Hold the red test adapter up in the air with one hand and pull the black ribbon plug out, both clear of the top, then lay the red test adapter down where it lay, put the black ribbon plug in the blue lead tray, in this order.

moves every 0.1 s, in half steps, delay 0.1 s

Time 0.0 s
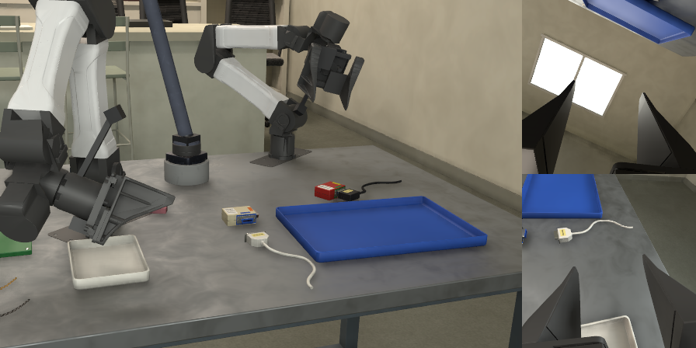C517 R469584475592538507515481403075 L539571593514532406592530525075

hold
R506490504494492502500 L503498501503500497500
R515472514483482506500 L506492500508502491484
R528460528468462511500 L513486500513504481500
R547450546448440513500 L519478500519508468500
R561450562431422515500 L523468499523512456500
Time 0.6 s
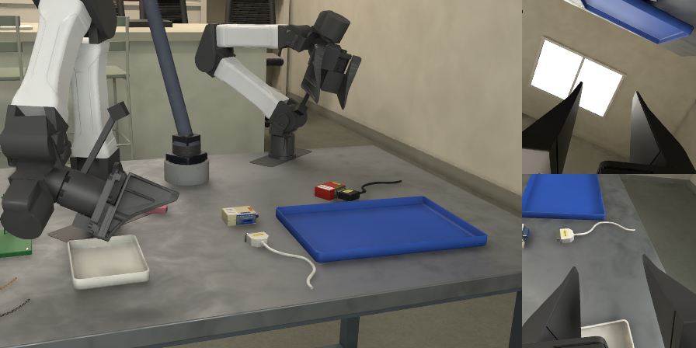C517 R471583476591540512522477405075 L539571593514534407593528524059

R570462576420408514500 L525464500527514447500
R570474584415400511500 L528466501530516444500
R569484587411396506500 L528468503533516441500
R568494578407394499500 L530470507535518440500
R569504568403394492500 L530470509535518440500
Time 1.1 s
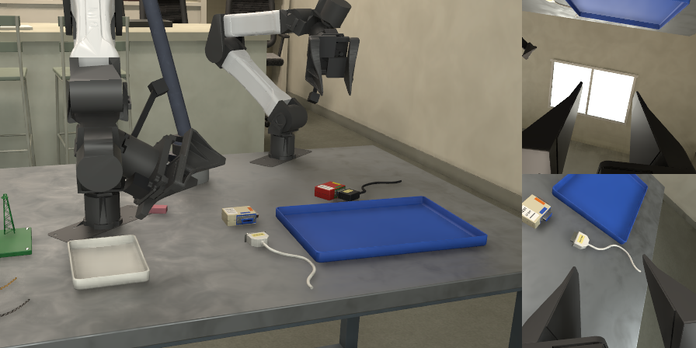C517 R484576488577553536563447444075 L542564591515540410599501516059

R571516561401394487500 L530470509535520440500
R571524556401392480500 L530468509537522439500
R574528558403392473500 L528468508537524439500
R575530561406392470500 L528468508537524439500
R578532565410392465500 L528468508537526439500
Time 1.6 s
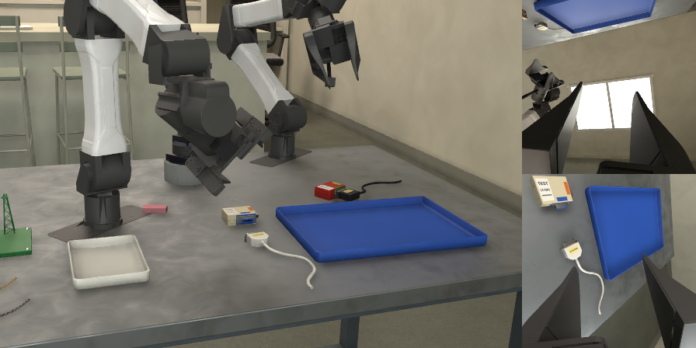C517 R496577503556567548570430517075 L545558591517549415595470502059

R583536567413392461500 L527468510537526441500
R592538573416392456500 L527466510537528441500
R600542578418392451500 L526464508537528441500
R605540587421392446500 L526464508537530441500
R606540596423392441500 L525464506538532443500
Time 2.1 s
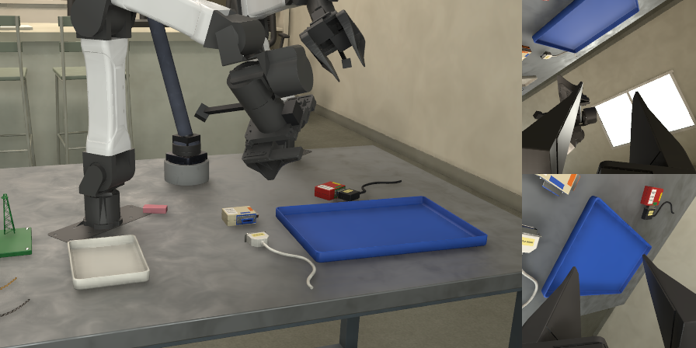C517 R507581519541577548526439575075 L548552590521557420582445482059

R601538608426392436500 L523464505539532445500
R595540620429392433500 L521464506537532446500
R586540632435396433500 L516468505532530451500
R575542637440400434500 L515474508528524459500
R565546624451414441500 L511482509523518469500
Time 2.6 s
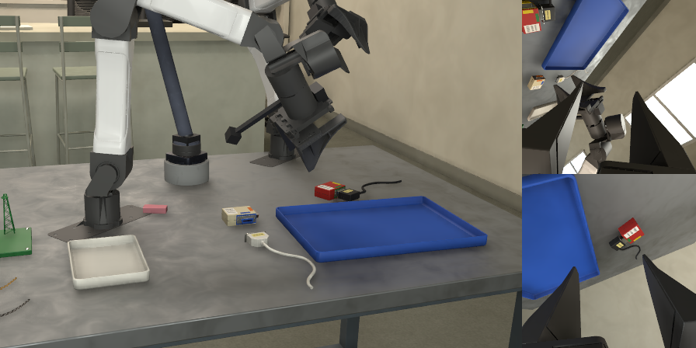C517 R519587542537581546459470586075 L551547589524563426560431461059

R553554602458432451500 L509488508
R542554568468452462500
hold
hold
hold
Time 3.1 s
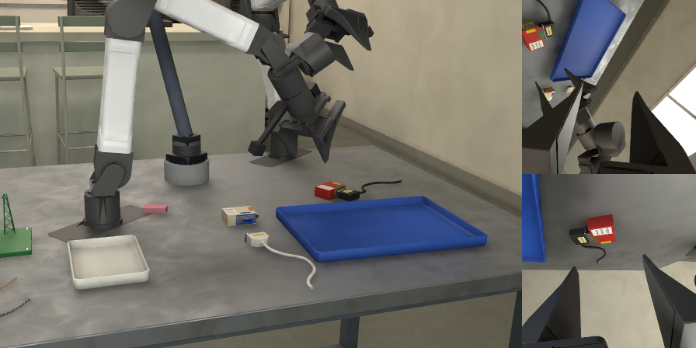C517 R524593559539580545427497569075 L553546590527566430551429452059

R516516497
R508528497496502501500
R504544501498506507500
R506568506497510511500
R511590509499512515500
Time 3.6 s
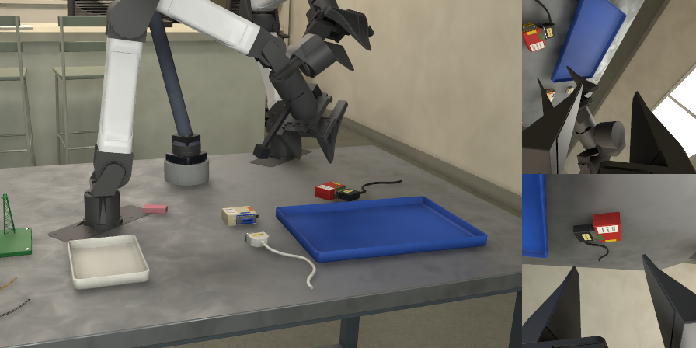C517 R526594559542579544427501568075 L553546590527566430551429452059

R517606513499512515500
R522610516498512513500
R527596516
R527574516
R523550513500506500500
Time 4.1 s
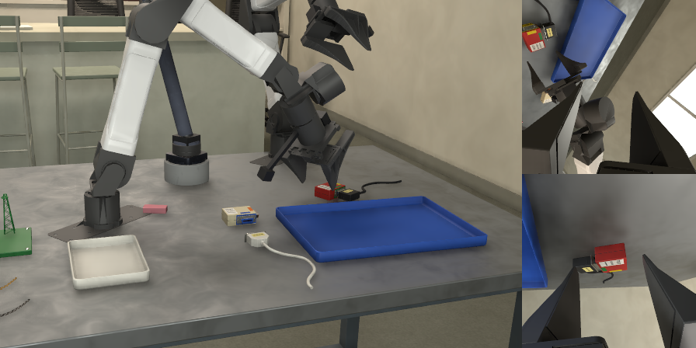C517 R528607561537583542430495571075 L553546590527566430551429452059

hold
hold
hold
R509508509504502499500
R513506515506500500500
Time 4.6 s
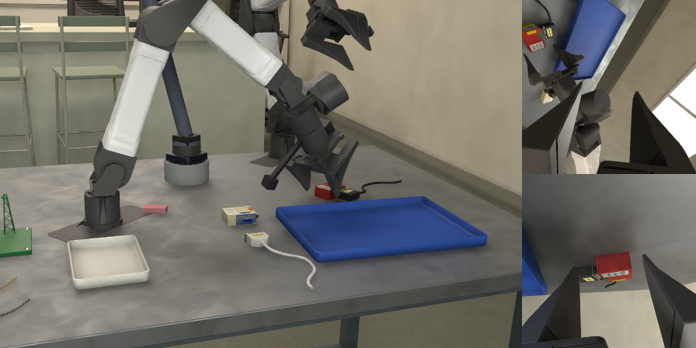C517 R531612562538583542431495572075 L553546590527566430551429452059

R520506523510500499500
R529506530512500498500
R532506534514500497500
R532502534
R529498530
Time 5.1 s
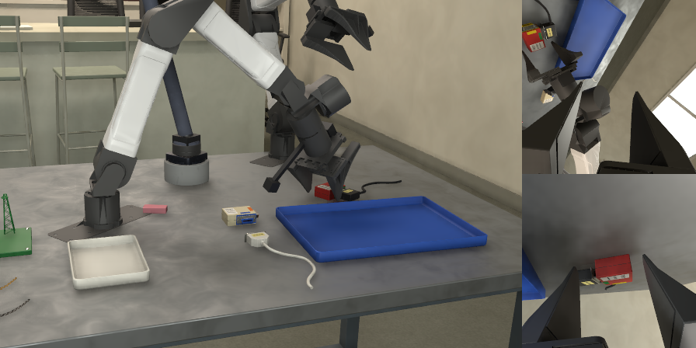C517 R532613564537582543431493572075 L553546590527566430551429452059

R523498524509498497500
R518498522
hold
hold
R511498515506498498460
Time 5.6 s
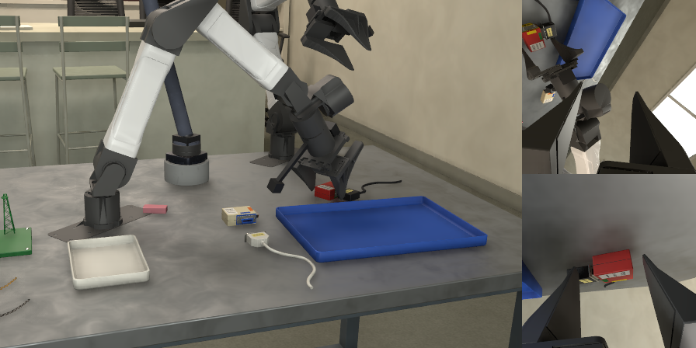C517 R534613565538581545431492572075 L553546590527566430551429452059

R511498515506498498460
R513498515506500498460
R513498515506500498460
R513498515505500496460
R513498515505500496460
R513498515505498496460
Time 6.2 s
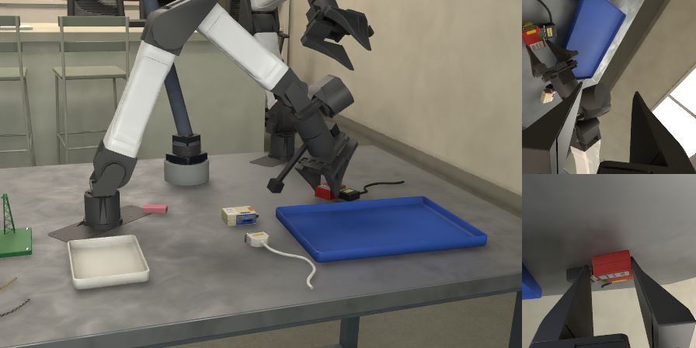C517 R534613565538580546431491572048 L553546590527566430551429452059

hold
hold
hold
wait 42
R513498513505500496516
hold
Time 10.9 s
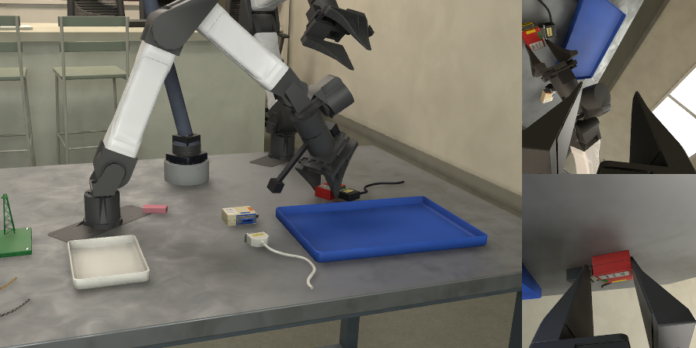C517 R534613565538580546431491572048 L553546590527566430551428452059

R513498513503500497500
R509500509503500497460
R500502506500502500460
R492502501498506501506
R485502499496508501500
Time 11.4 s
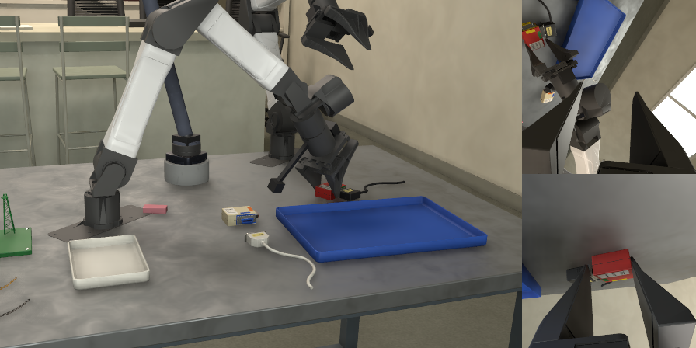C517 R534613565539580546431492572048 L553546590527566430551428452059

R480502498495508504500
hold
R480502498495506504500
hold
hold
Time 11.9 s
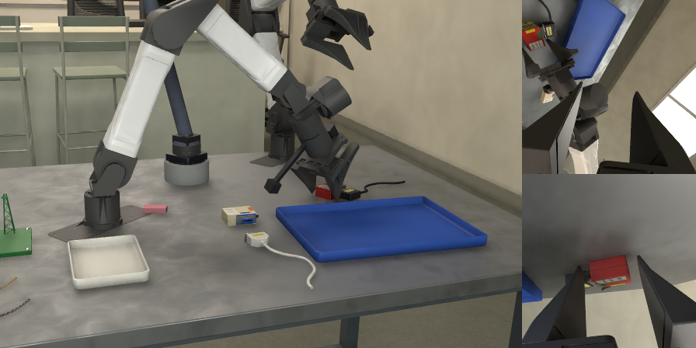C517 R533614565538581544433492574063 L553546590527566430551428452059

hold
hold
R489492499498502501460
R489492499498502501460
R489492499498502501460
R489492499498502501460
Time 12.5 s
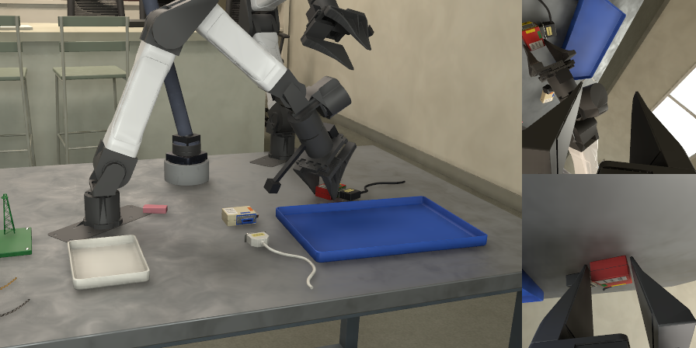C517 R533614565539582543434492574040 L553546590527566430550428452059

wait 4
R496474501500502500500
R501452502
R501422496494498496500
R499394490487494492500
R488378483476484485500
R473374477465474476500
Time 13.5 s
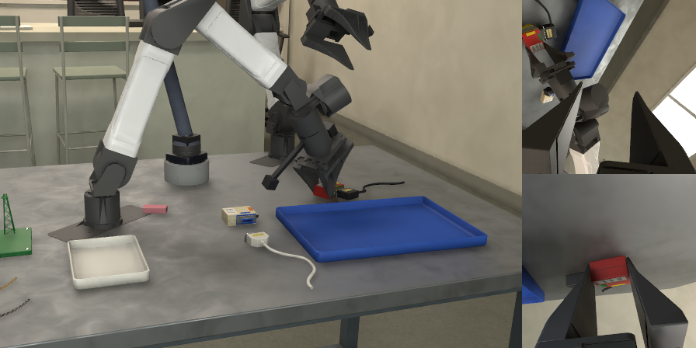C517 R532612564537583541434492575040 L553546590527566430550428452059

R454382471449464468500
R438398466437456464500 L499496503503502497500
R434410459427450459500 L489492499504508494500
R431420451420448457500 L477488495508516491500
R438422447417448452500 L454486484510530486500
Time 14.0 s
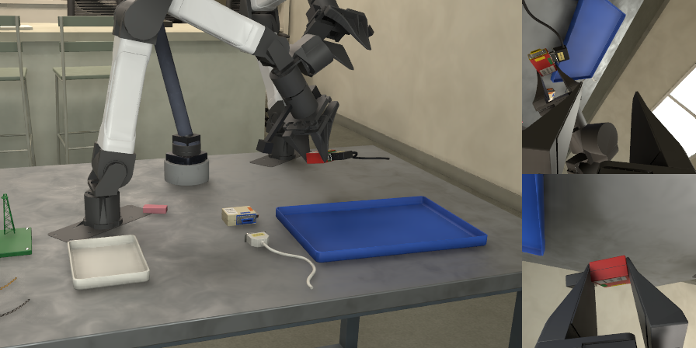C517 R526594563545584532424517562040 L553546590527566430550428452059

R451418447417450446500 L434484473515544482500
R460408450419450441500 L415480465518554477500
R465400453420452438500 L401480463518562473500
R468394454420452438500 L393478464520566470500
R468392456420452436500 L391478469518566466500
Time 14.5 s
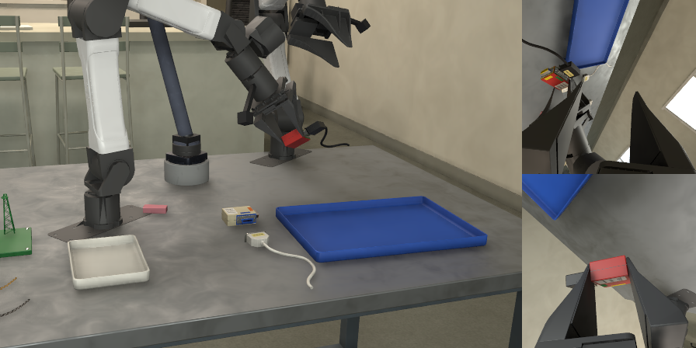C517 R515583558558580515420554525040 L541543584515568428532428438059

R466392454418454437500 L392478473516566465500
R461392454418454439500 L394478472513566464500
R459396453419456441500 L397478475513566464500
R460398456422460444500 L401478476509562465500
R468410462432466449500 L418480481508554468500
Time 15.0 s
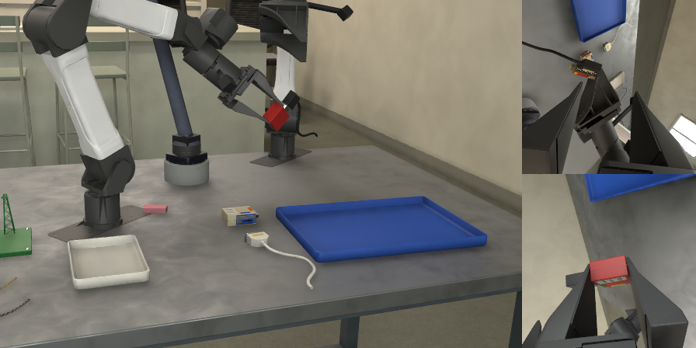C517 R507570552577564507438576479040 L521540578497572431494431428059

R475424470444474458500 L436482485506544473500
R487442479458484468500 L462488494
hold
hold
hold
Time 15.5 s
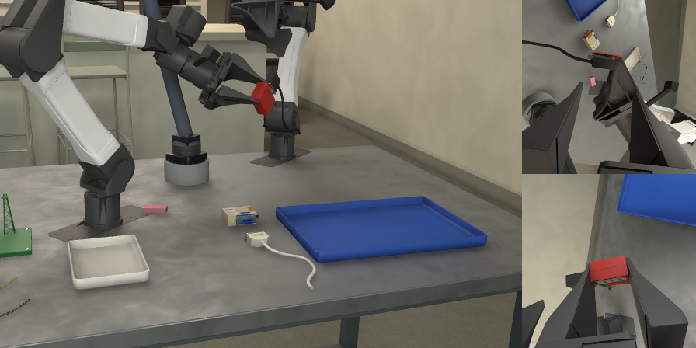C517 R501560548587549504459576449040 L509538575489575434469435431059

hold
R501486497
L500494500
L497504492497496497500
L494516483492492501500
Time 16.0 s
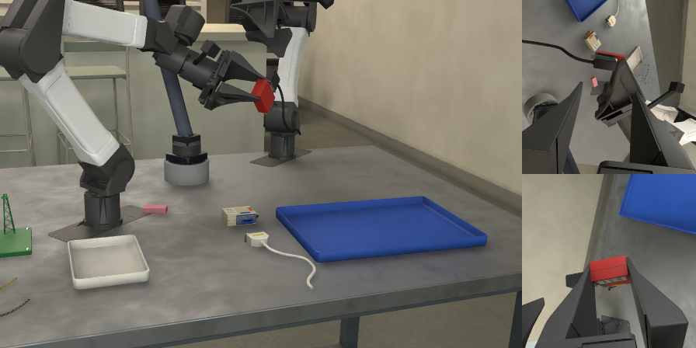C517 R502559548588548503461574445040 L509538575489575435467436431059

L490538470487484500500
L488562458485478501500
L487568454485476499500
L489556453483478499500
L495530460
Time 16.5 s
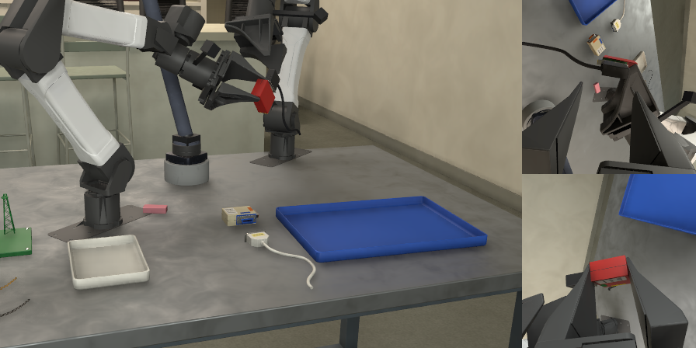C517 R502559548588548503461574445040 L507548572494575434469436430059

L497508467484484501500
L500498475
hold
hold
L501506489497496499500
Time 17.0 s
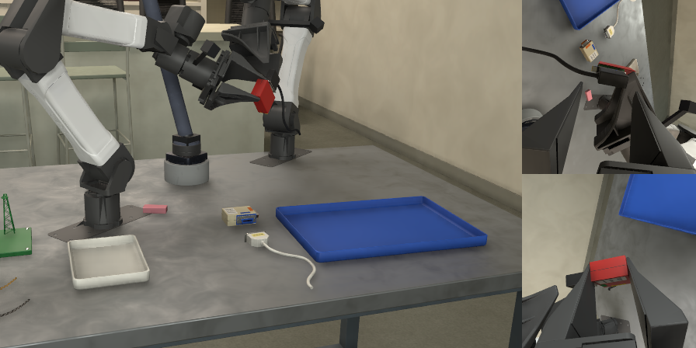C517 R502559548588548503461574445040 L506549568498571429474431432059

L501510489499498498500
L501516483499500496500
L500522475496500495500
L502526468494500494500
L503526463491500492500
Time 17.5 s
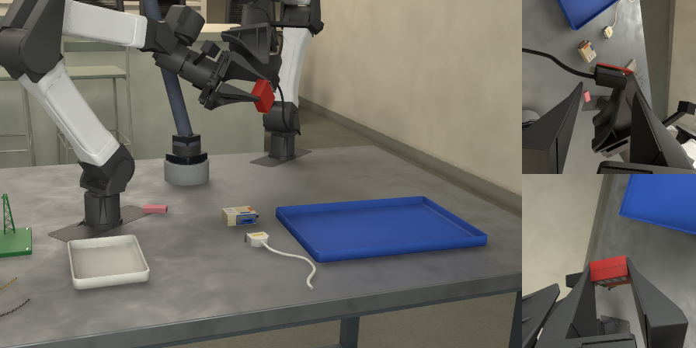C517 R502559548588548503461574445040 L506550567498570429474431433059

L504518463
L508512466489498493500
hold
hold
hold
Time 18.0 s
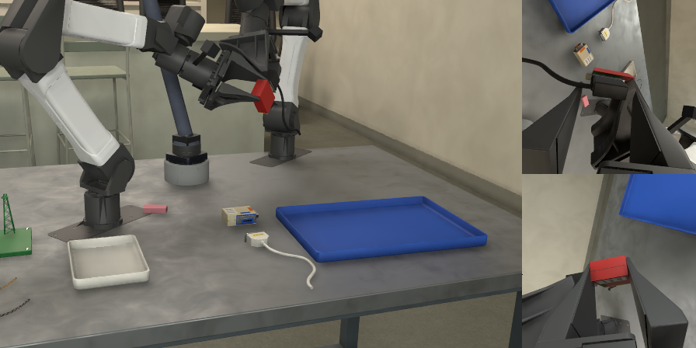C517 R502559548588548503461574445040 L506553563499568427472429435059

L507504489497498497460
L508504491497498497460
R500490500502500493500 L508506491499498496460
L506504492499498496462
hold
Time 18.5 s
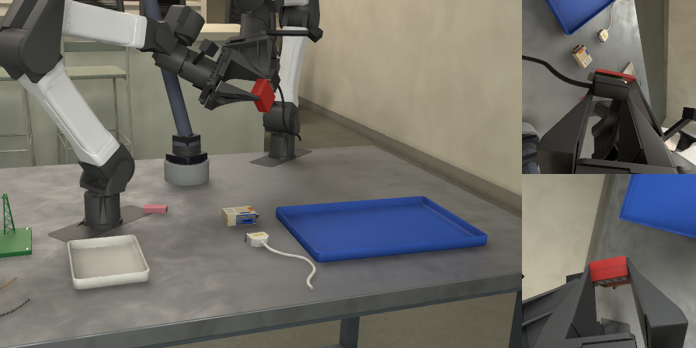C517 R502558547588547501461574445040 L506553562499567426472429436033

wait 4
R491522480488504508500 L514476491489492497500
R480552458475510519500 L525452492482488496500
R470574442465514528500 L534434495475484494500
R460596431458518539500 L542418499470480493500
R451614422453520547500 L549406501468476492500
R441628410444520554500 L556396503465474489500
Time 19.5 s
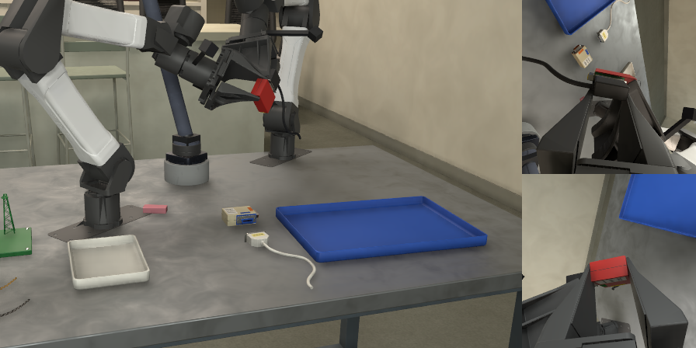C517 R502557546589545500462574444040 L506553562499567426473428436033

R434636402438522561500 L563386504462470487500
R424642392431522565500 L570376506458468487500
R417648384427522571500 L575368509456464487500
R411650378422522575500 L580360511453462486500
R426606404439516556500 L563380513459470491500
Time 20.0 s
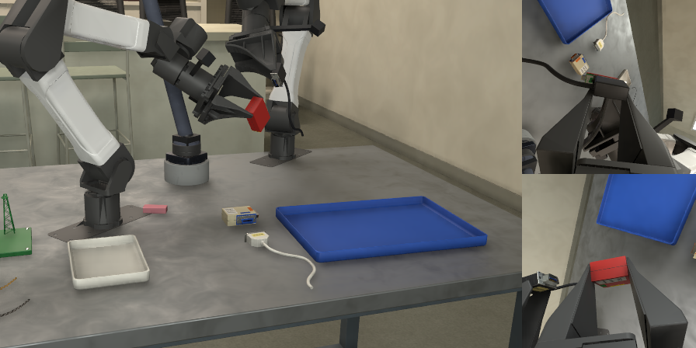C517 R497569538580558485447556436039 L511547563507562422474425439033

R450548432462512532500 L544422511472478492500
R468522454476510516500
L522466503
R485510473
hold
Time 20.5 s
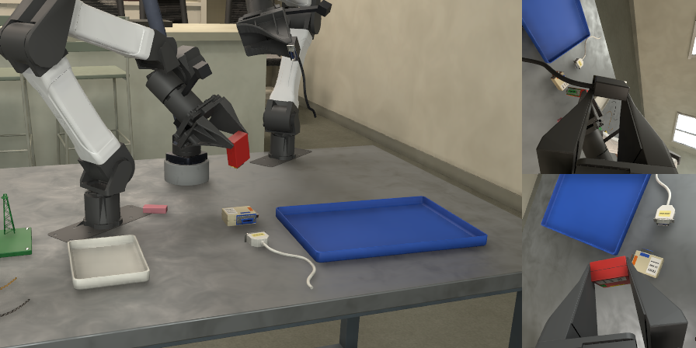C517 R490578530567568471437532430039 L517538565517552416477420445033

R497504484494506502500 L512474498490494501500
R513500502510510499500 L517494488494494508500
R531498523526516496500 L527516474497490518500
R549506540544526498500 L557532456498484532500
R567512562563538498500 L584544436496478546500
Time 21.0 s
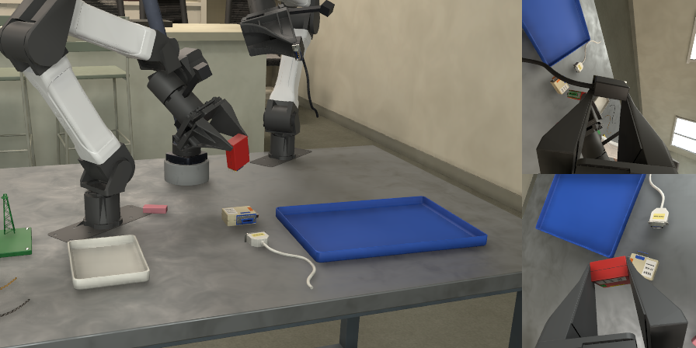C517 R490580528564570468433530432039 L519538564519552417480419444033

R582520574578548499500 L609550417496474556500
R589530578587556503500 L626550405491470562500
R590540580593562507500 L631552399489470567500
R588546580594564509500 L633548394485470568500
R587546583596564510500 L637538391479470570500
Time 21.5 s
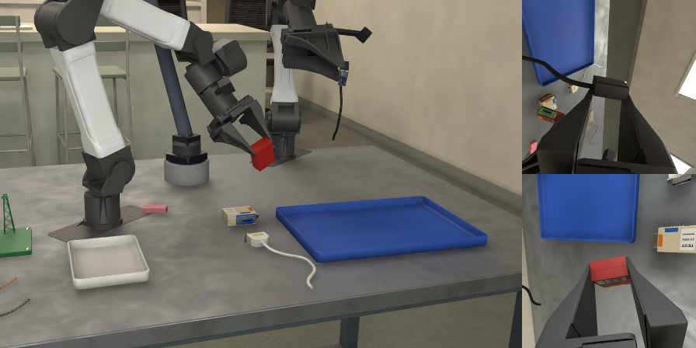C517 R502584537554581477418544464039 L541550554522561424514421440033

R587546585596564510500 L639538391478468568500
R585544585595564513500 L637550399484466571500
R585540585595564513500 L631562412491464573500
R585540585595564513500 L621568420493462574500
R585538585595564513500 L608568426494460576500
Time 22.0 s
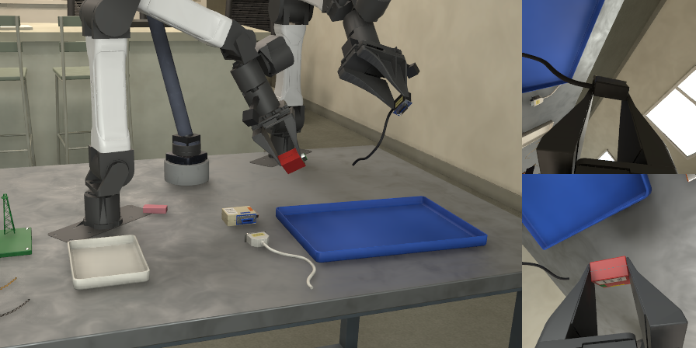C517 R513591546543590496410543509039 L564559541518564426549429450033

R585538585595566515500 L582572437492458578500
R587536585595566515500 L549582452493456580500
R589534584593564513500 L513604470495452586500
R585536579589560513500 L484622484499448591500
R567548568576552513500 L470628491499446591500
